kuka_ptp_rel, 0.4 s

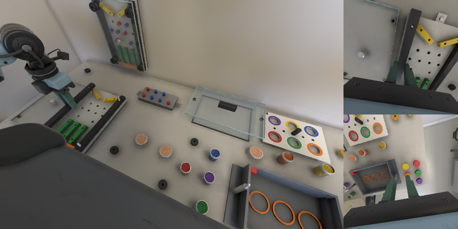R joints 132 79 -75 128 106 -107 51, 373 -366 182, 0 0 -100, 0 -100 0, 26. L joints 112 95 -82 116 -88 90 22, 367 497 51, -6 -3 -100, 2 -100 3, 17. Torso joints 317. Base. Camera 210 30 429, 55 24 -80, 40 -91 0

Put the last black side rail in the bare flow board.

L: PTP_REL {A1 -1.15, A2 -0.13, A3 -0.75, A4 -0.13, A5 -0.76, A6 -1.74, A7 -0.05}
L: GRIP(9.5)
